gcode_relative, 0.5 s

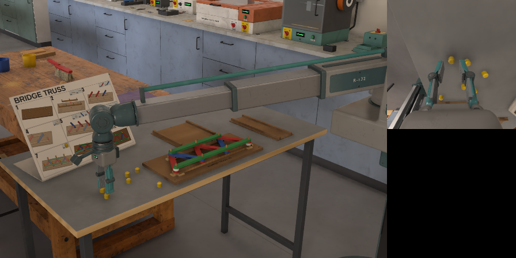R 482 918 43, 0 0 -100, 100 0 0, 34. Base. Camera -697 1589 790, 69 -61 -38, -66 -75 1

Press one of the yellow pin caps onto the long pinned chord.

G91 G1 X0.0 Y0.0 Z-19.1 A0.0 B0.0 C0.0 S0.0
